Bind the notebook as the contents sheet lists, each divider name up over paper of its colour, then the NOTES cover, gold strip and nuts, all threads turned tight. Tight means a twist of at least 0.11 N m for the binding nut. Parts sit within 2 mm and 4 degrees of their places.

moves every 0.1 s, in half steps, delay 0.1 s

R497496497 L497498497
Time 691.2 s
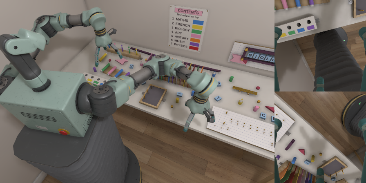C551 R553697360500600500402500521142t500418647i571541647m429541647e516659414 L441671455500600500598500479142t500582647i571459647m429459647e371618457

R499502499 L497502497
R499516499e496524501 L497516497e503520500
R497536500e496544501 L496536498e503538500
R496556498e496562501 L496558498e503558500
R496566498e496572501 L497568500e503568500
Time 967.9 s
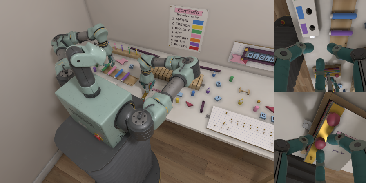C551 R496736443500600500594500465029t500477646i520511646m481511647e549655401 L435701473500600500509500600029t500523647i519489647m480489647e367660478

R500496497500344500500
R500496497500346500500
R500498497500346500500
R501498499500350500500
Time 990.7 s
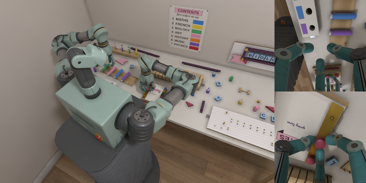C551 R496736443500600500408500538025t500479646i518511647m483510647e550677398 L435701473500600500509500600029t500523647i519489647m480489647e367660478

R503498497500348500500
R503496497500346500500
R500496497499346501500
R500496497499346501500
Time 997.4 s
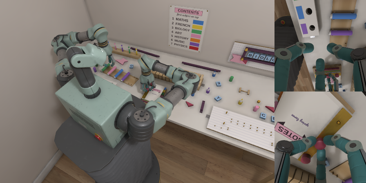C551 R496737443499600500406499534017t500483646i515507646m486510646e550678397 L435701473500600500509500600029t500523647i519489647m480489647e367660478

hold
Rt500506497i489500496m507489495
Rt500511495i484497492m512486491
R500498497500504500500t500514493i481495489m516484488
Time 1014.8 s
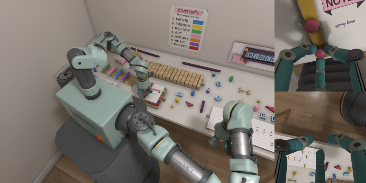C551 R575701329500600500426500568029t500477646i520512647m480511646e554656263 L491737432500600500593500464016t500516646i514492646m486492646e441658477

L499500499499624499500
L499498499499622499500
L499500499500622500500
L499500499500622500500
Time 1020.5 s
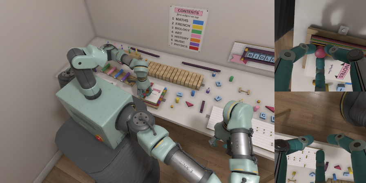C551 R575701329500600500426500568029t500477646i520512647m480511646e554656263 L491737431500600500472500596019t500518647i515492647m485491647e437681476

Lt500495498i495503497m507504497
L499498501500502500500
L499498501500514500500
L499498501500534500500i495503497m506504497
L497498500500570500500i494504497
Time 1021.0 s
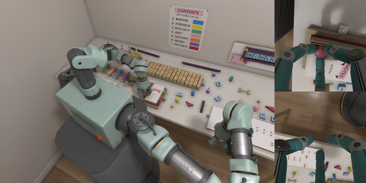C551 R575701329500600500426500568029t500477646i520512647m480511646e554656263 L491737432500600500478500598018t500517646i515491647m486492647e437680476

L499498499500604500500
L499498499501628499500
L499498501501640499500t500495498m507503497
L497498500500644500500i494505497
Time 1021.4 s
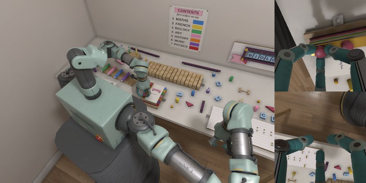C551 R575701329500600500426500568029t500477646i520512647m480511646e554656263 L491737431500600500536500593018t500517646i515491647m485492647e438674477

L497498500500646500500
L497498500500648500500t500495498i493506496m508504496
L497498500500648500500
L497498500500648500500
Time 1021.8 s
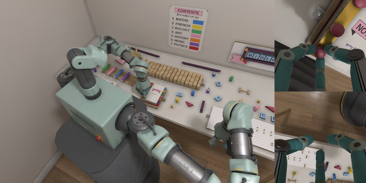C551 R575701329500600500426500568029t500477646i520512647m480511646e554656263 L491737432500600500591500542017t500517646i514491646m486492647e439665478

L499498501500648500500
L499498501500648500500
L500498500500648500500
L499498499499646499500
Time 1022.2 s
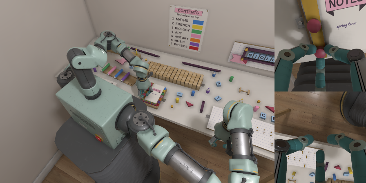C551 R575701329500600500426500568029t500477646i520512647m480511646e554656263 L491737432500600500594500466017t500517646i514491646m485492647e442658477

L499498499499646499500
L497496500499648499500
L499498499500648500500
L499498499501648499500
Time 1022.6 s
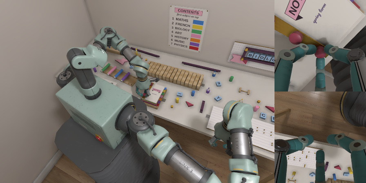C551 R575701329500600500426500568029t500477646i520512647m480511646e554656263 L491737432500600500544500410017t500517646i514491646m485492647e443651476

L499498499501648499500
L497496500500648500500
L497496500500648500500
L497498500500648500500
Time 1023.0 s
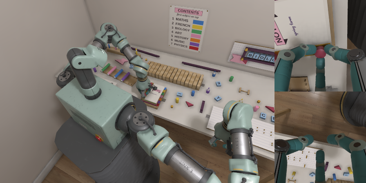C551 R575701329500600500426500568029t500477646i520512647m480511646e554656263 L491737432500600500469500405017t500517647i514491646m485492647e446644474

L497498500500648500500
L497498500500648500500
L497498500500648500500
L497498500500648500500
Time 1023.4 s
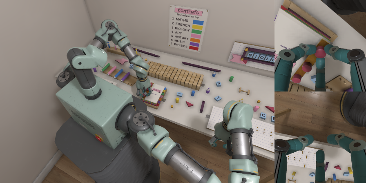C551 R575701329500600500426500568029t500477646i520512647m480511646e554656263 L491737432500600500411500454017t500517647i514491646m485492647e448639471

L497496500500640500500
L497496500500604500500i496506498m507502497
L497496500500562500500t500496498i497505498m506501498
hold
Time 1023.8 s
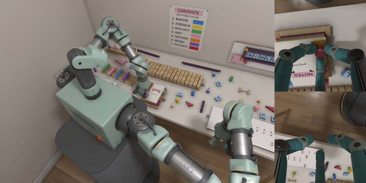C551 R575701329500600500426500568029t500477646i520512647m480511646e554656263 L491737432500600500401500514018t500517647i515492647m486492647e450635469

Li495504497
hold
hold
L497496500500494500500t500497499i496503498m504502498
L497494500500482500500t500499499i499501499m501501499
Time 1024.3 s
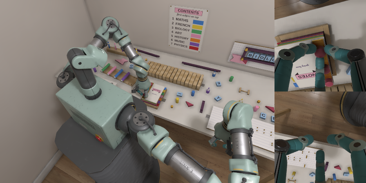C551 R575701329500600500426500568029t500477646i520512647m480511646e554656263 L491737432500600500402500518018t500517646i515492647m486491647e450635469

L497494500500444500500t500501500i501500500m499500500
L497494500499402499500t500502500i502499500m498499500
L496496498500370500500t500503500i503498500m497498500
L496498498500354500500t500504500i503498500m497498500
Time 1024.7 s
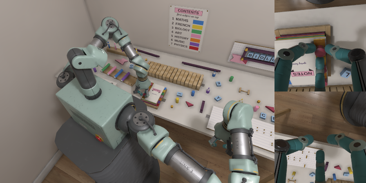C551 R575701329500600500426500568029t500477646i520512647m480511646e554656263 L491736432500600500401500487022t500519647i517491647m485491647e449637471

L497498497500346500500t500502500m496498500
L497498500500344500500t500501500i501499500
L497498500500342500500i500499500
L497498500500344500500
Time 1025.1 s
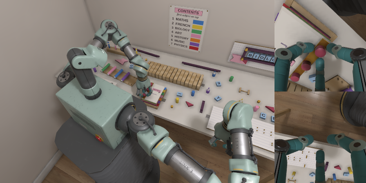C551 R575701329500600500426500568029t500477646i520512647m480511646e554656263 L491736432500600500440500420028t500522647i520490647m481488647e446642473

L497498500500342500500
L497498500500344500500
L497498500500342500500
L497498500500342500500
